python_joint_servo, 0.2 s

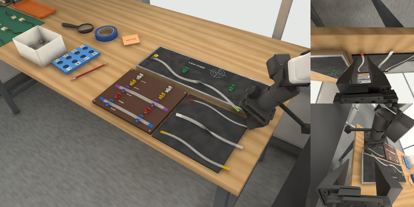R joints 12 -34 168 5 44 105, 231 -108 939, 30 80 -52, 87 0 50, 75. L joints 50 17 123 24 118 56, 318 63 827, 52 10 -85, -18 98 1, 29. Camera 165 659 1498, 49 -51 -71, -76 -64 -7
right.servo_j([0.209, -0.588, 2.924, 0.086, 0.771, 1.832])
right.gripper.move(0.075)
left.servo_j([0.876, 0.292, 2.141, 0.416, 2.053, 0.984])
left.gripper.move(0.029)

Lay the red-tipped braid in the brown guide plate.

left.servo_j([0.880, 0.315, 2.156, 0.382, 2.061, 0.996])
